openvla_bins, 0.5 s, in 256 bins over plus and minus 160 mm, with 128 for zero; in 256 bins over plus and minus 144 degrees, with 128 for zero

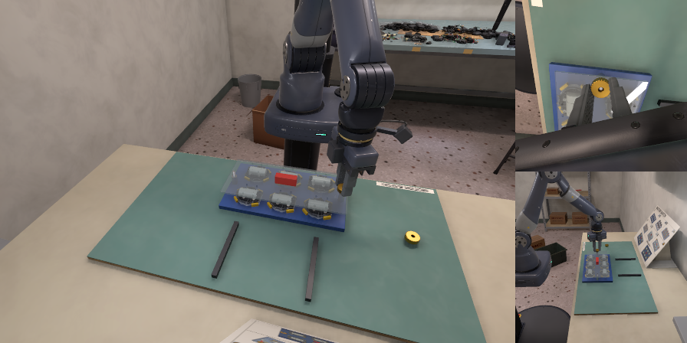R 189 31 599, 3 77 63, 15 62 -77, 24. Base. Camera 476, -3 -77 -63

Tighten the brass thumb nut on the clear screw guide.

128 128 128 128 128 128 89 128 128 128
